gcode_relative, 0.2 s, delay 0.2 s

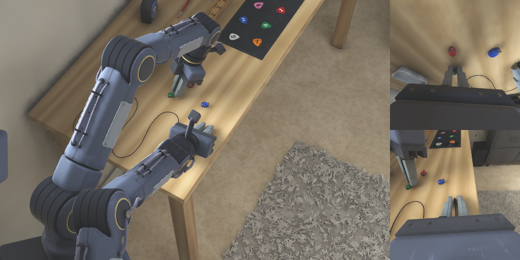R 418 451 15, 52 63 -57, 77 -63 0, 13. L 371 594 17, -38 -7 -92, 18 -98 0, 11. Camera 250 -393 1334, 9 54 -84, 97 -23 -4

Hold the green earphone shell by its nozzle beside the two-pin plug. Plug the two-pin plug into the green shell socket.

T1 G91 G1 X0.0 Y0.0 Z0.0 A0.0 B0.0 C0.0 S0.0
T2 G91 G1 X0.0 Y0.0 Z0.0 A0.0 B0.0 C0.0 S1.6
